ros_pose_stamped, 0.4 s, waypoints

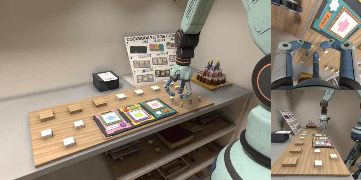R 341 -183 78, 0 1 -100, 97 -26 0, 29, tips 0 -23 132, 20 11 133, -19 11 133. Base. Camera -33 477 460, 63 -64 -44, -71 -71 2
pose: {position: {x: 0.3405, y: -0.1833, z: 0.0781}, orientation: {x: -0.793, y: -0.609, z: -0.002, w: 0.004}}
gripper: {position: 0.0289}
thumb: {thumb_x: 0.0000, thumb_y: -0.0225, thumb_z: 0.1325}
index: {index_x: 0.0198, index_y: 0.0109, index_z: 0.1329}
middle: {middle_x: -0.0193, middle_y: 0.0111, middle_z: 0.1327}
base: {forward: 0.0000, left: 0.0000, turn_left: 0.000}

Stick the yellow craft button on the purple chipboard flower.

pose: {position: {x: 0.3341, y: -0.2134, z: 0.0558}, orientation: {x: -0.793, y: -0.609, z: 0.001, w: 0.002}}
gripper: {position: 0.0284}
thumb: {thumb_x: 0.0000, thumb_y: -0.0226, thumb_z: 0.1325}
index: {index_x: 0.0197, index_y: 0.0108, index_z: 0.1330}
middle: {middle_x: -0.0198, middle_y: 0.0108, middle_z: 0.1323}
